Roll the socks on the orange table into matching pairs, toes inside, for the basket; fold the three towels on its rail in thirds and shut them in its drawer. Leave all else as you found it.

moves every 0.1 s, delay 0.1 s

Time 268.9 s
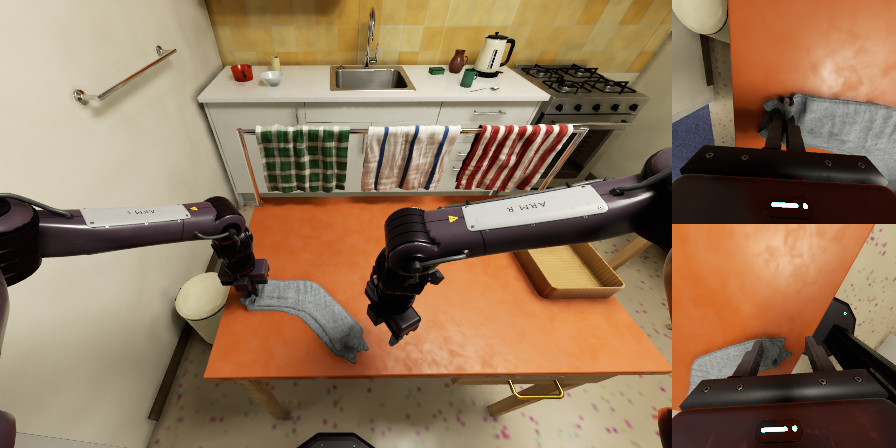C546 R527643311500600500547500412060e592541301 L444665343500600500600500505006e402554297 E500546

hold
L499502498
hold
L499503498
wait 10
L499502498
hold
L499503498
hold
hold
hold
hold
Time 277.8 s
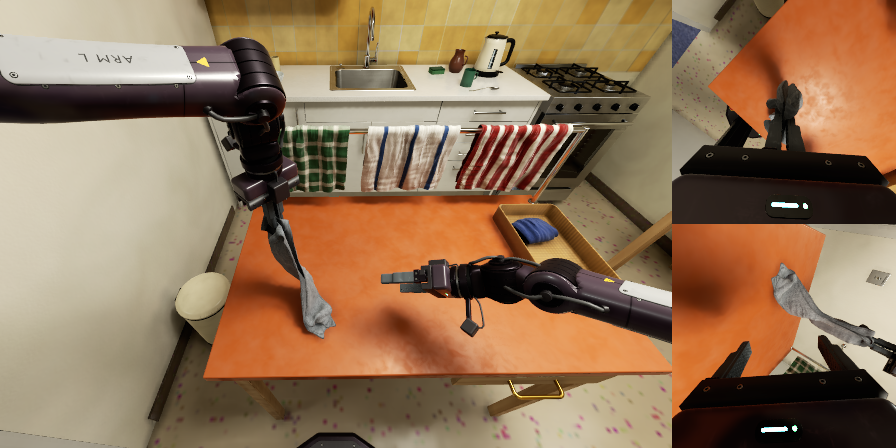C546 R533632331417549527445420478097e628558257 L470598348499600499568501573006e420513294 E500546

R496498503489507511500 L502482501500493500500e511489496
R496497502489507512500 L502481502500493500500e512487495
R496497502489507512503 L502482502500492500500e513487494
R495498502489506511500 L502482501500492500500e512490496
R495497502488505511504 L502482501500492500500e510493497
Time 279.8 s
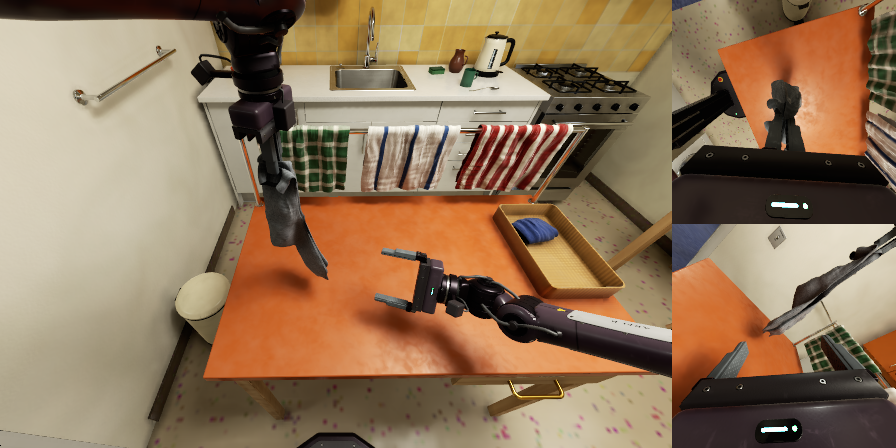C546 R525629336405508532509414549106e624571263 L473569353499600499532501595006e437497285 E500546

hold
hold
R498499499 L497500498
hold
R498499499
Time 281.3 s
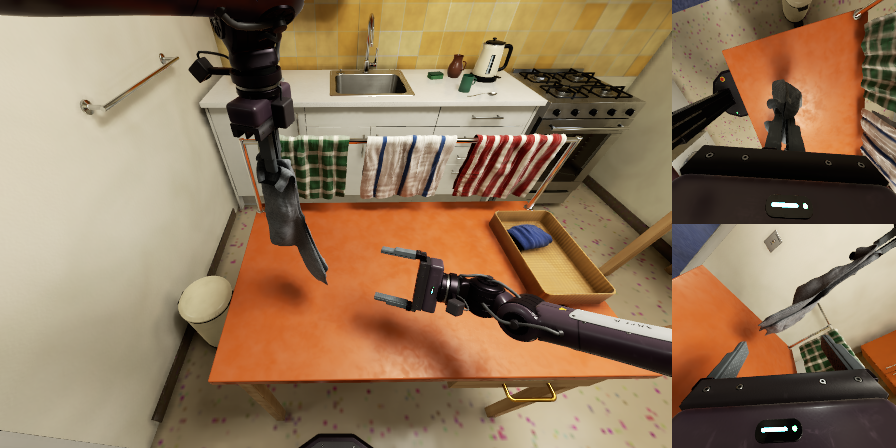C546 R525627336406508532509414549106e624572262 L473568353499600499532501595006e437498284 E500546

R499480499e499481502 L498480499e503481502
R499480499e499481502 L498480499e502481502
R499478499e499480502 L498479499e502481502
R499479499e499481502 L499480498e502482503
R499486499e497484504 L499485498e499484504
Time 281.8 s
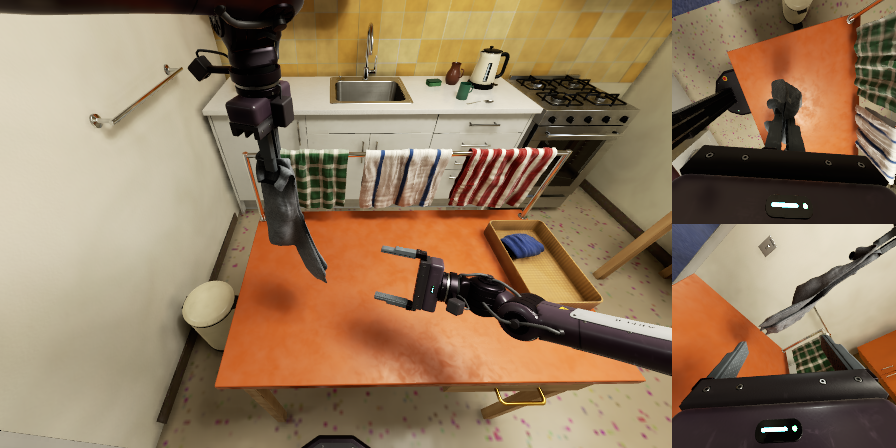C546 R525627336406508532509414549106e624571262 L473568353499600499532501595006e437497284 E500546

R499493499 Le500492504
R499498499
hold
hold
hold
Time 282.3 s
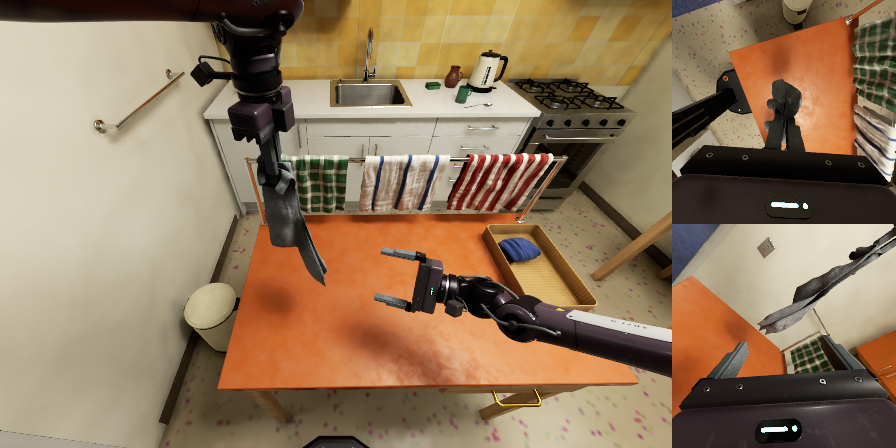C546 R525629336405508532509414549106e624571263 L473570353499600499532501595006e436497285 E500546

hold
hold
hold
hold
R499499499487501504504 L499499494500493500500e500499499
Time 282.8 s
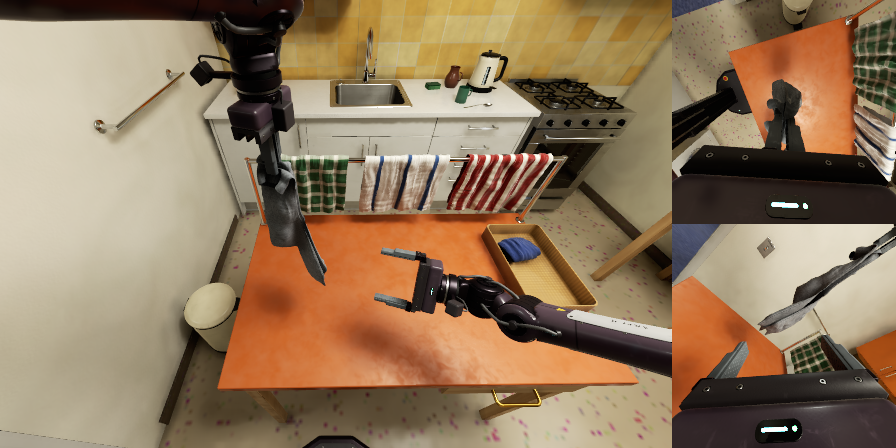C546 R525629336406508532509413549106e624571263 L473569353499600499532501595006e436497285 E500546

R499499499474502508500 L499499489500486500500e496497496
R499499498469503510500 L498499487501484499500e494497496
R498499498469503510500 L498499488501484499500e493500498
R498499499470503510500 L499499489500485500500e496500499
R499499499470503510500 L499499490500485500500e498498498
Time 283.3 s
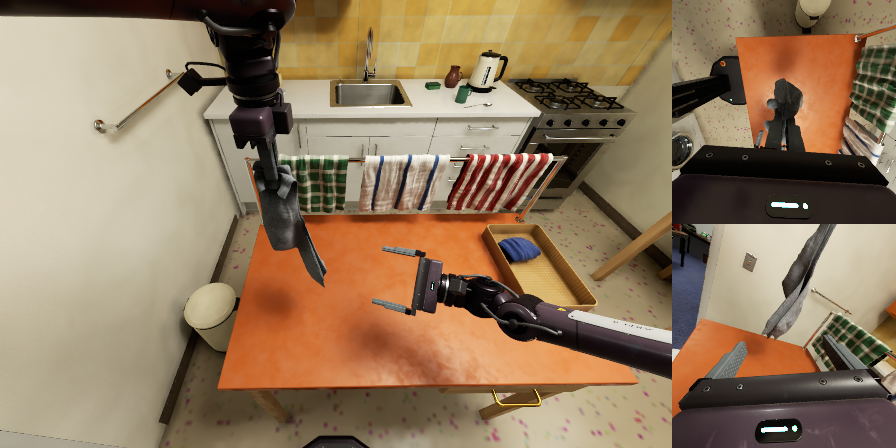C546 R525629336406509532523450583110e624572262 L473569348500600500507500600006e432495282 E500546

R500499499469503510500 L500499490500484500500e497499498
R500499499469502510500 L499499490500484500500e496501500
R499499499470502510500 L498499490500485500500e497500498
R498499498470503510500 L498500491500485499500e499498496
R498499498470503510500 L499500491500484499500
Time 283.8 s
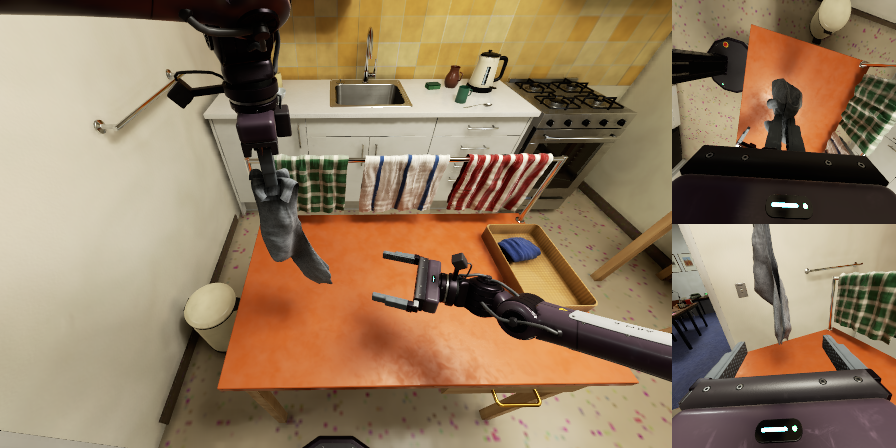C546 R525629336405509531532509594110e624573260 L473569344500600500479500598006e429494280 E500546

R499499499470503510500 L499499492500484500500
R499500499469503510500 L499499493500485500500
R499500499469503510500 L499499493500485500500e499499499
R499499499470503510500 L498500493500484500500e501497497
R499499499470503510500 L499499494500484500500e500499499
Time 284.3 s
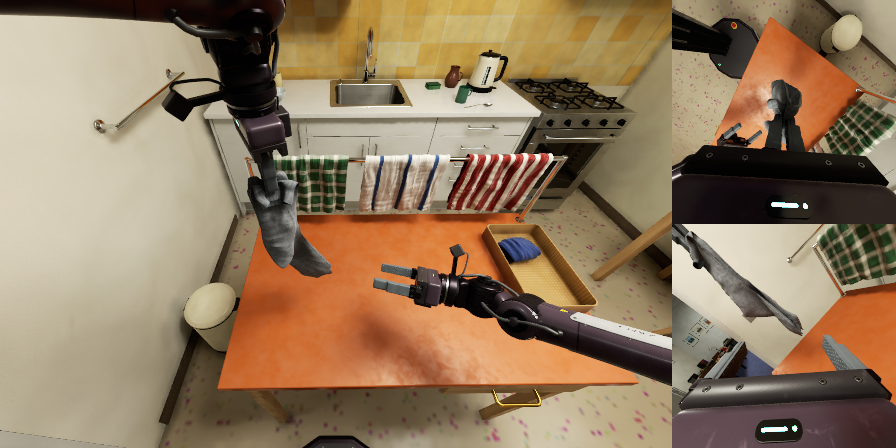C546 R525629336406509532530565570110e624575259 L473569340500600500451500587006e426494279 E500546

R499499498469502510500 L499499494500485500500e499502502
R499499499470503511500 L499500495500485500500e498503503
R499499499470503510500 L499500496500484499500e498503503
R499499499469503510500 L498499497500484499500e501500500
R499499499469503510500 L498499497500485500500e503497498
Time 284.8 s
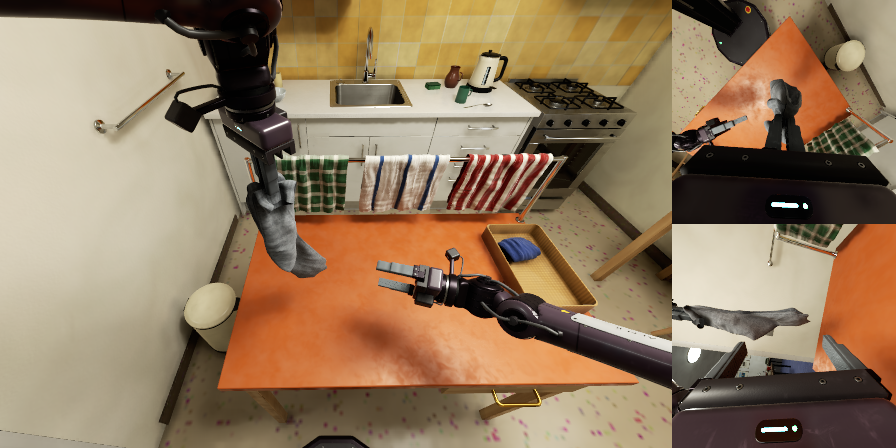C546 R525629336406509532516597519110e624576258 L473569338500600500427500569006e425494278 E500546

R499499498470503510500 L499499497500486500500
R499499499470503510500 L500500498500491500500
R499499499471502510500 L499500499
R499499499477502508500
R498499499483502506500
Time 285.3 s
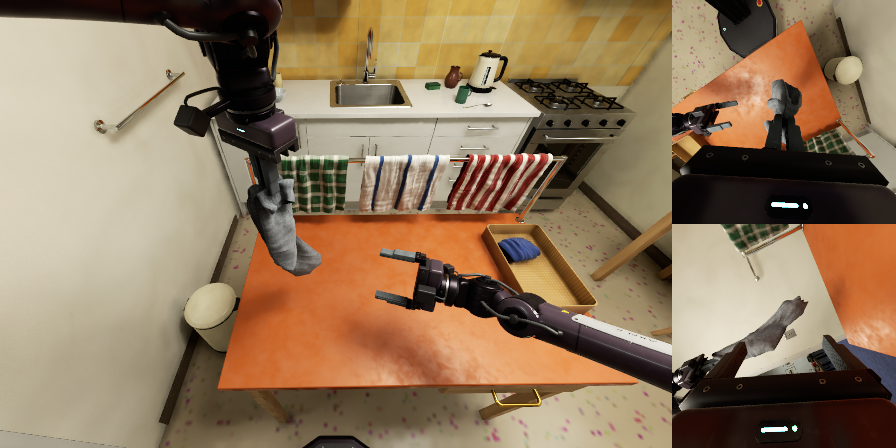C546 R525629336405509531496593463110e624578256 L473569338500600500417500556006e425494278 E500546

R498499498486501505500e498507498
R498499499487501504500e496516491
R498500499487501504500e493527483
R499499498486501505500e488534480
R500499499485502505500e484536480
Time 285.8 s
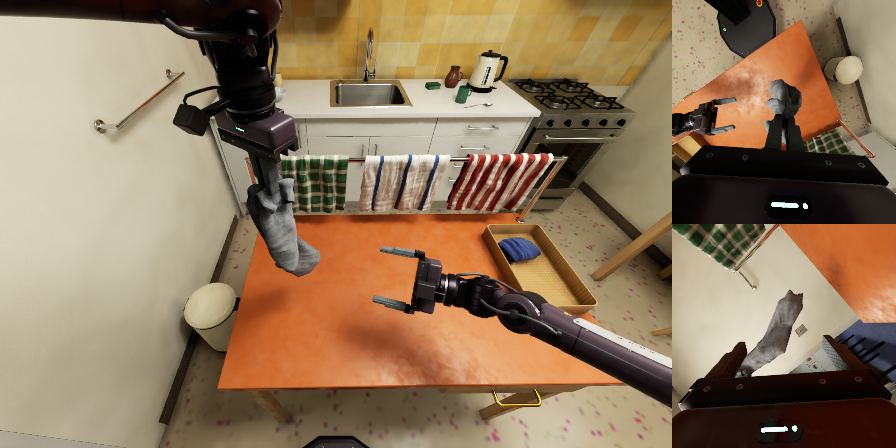C546 R525629336405509531487578439110e623584251 L473569338500600500417500556006e425494278 E500546

R500498500485502505500e480536483
R500499500489501503500e483527489
R500499499495500501500
hold
R500498500
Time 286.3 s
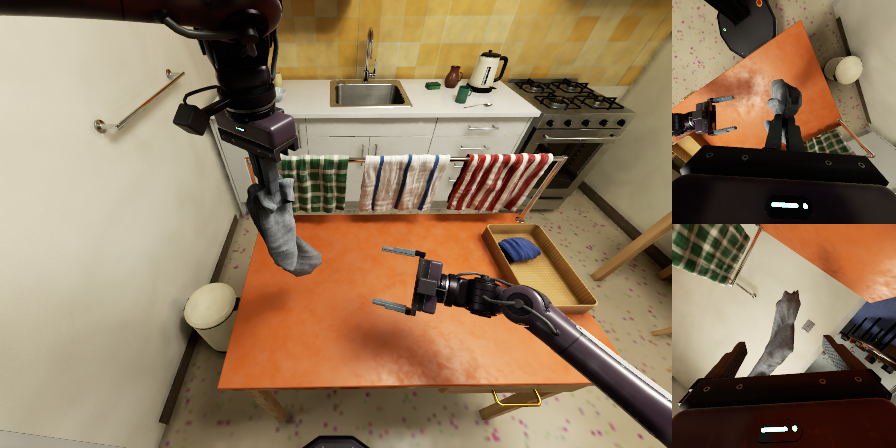C546 R525629336405509531481564425110e616599243 L473569338500600500417500556006e425494278 E500546

hold
hold
hold
R495500500500500499500 L497499503501504500500
R491500501500500497500 L495500508501509500500
R490501502499500496500 L495500510500511500500
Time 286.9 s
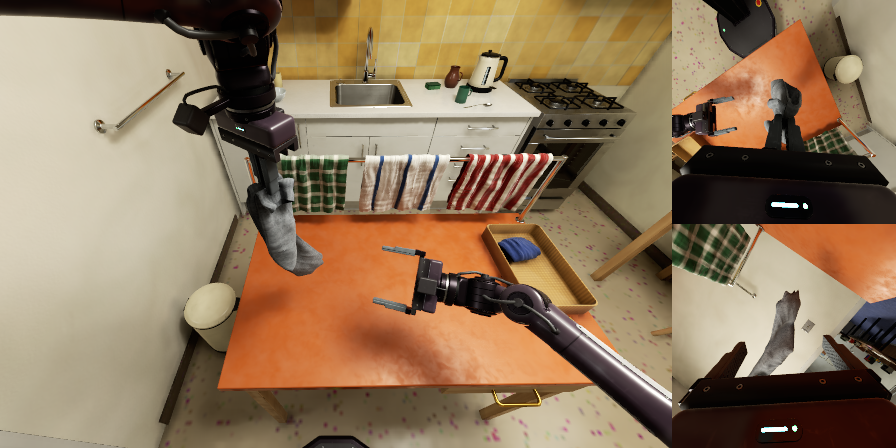C546 R525629336405509531482564426110e615599244 L473569339500600500419500558006e425494278 E500546

R490501503499500496500 L495500509500511500500
R490500503500500497500 L496499508500511500500
R490500502500500497500e493506506 L496499507500511500500
R490501501499500497500e493506506 L497499507500511500500
R490501501499500496500e494505507 L497500506500511500500
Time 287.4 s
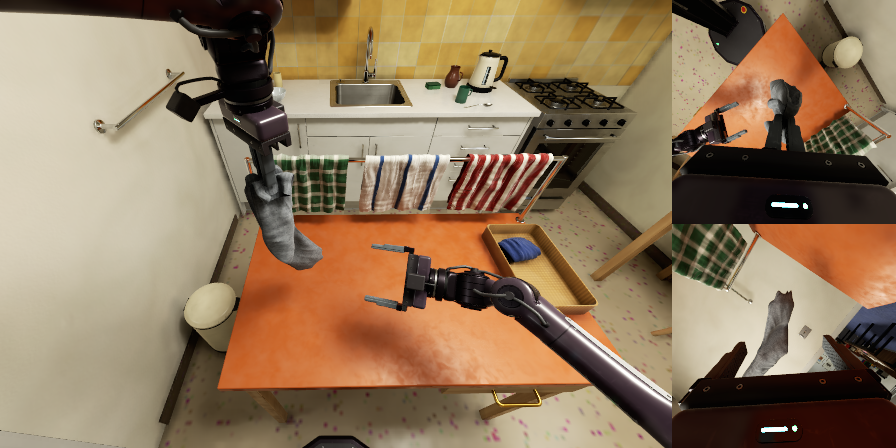C546 R519630338406516531486564425110e613600247 L471569345500600500433500574006e429493279 E500546

R490501502500500496500 L497500505501512500500
R491500502500500496500 L497500504501512500500
R491500502499500497500 L497499503500511500500
R490500502499500497500 L497499502500511500500
R490501502500500496500e492506508 L498499501500511500500
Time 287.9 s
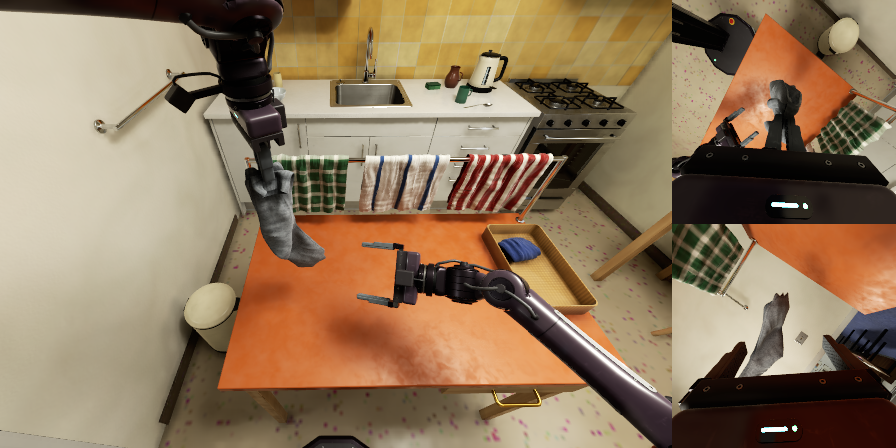C546 R515630340407522531490564424110e611602250 L470569348500600500451500587006e432493279 E500546

R490501502500500496500e491507507 L499499500500511500500e502502504
R491500502499500497500e492505508 L499500499500507500500
R491500503499500497500e493504509
R490501502499500496500e492505509
R491501502499500496500e492505509
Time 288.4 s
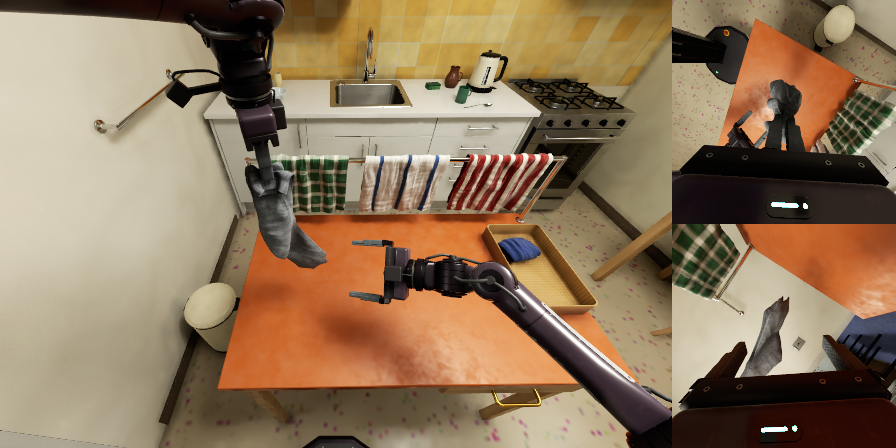C546 R510631342409529530494564423110e607605253 L470570349500600500464500593006e432493280 E500546

R491500502500500497500e492504509
R491501501500500497500e492504508
hold
R498499499
R499499499
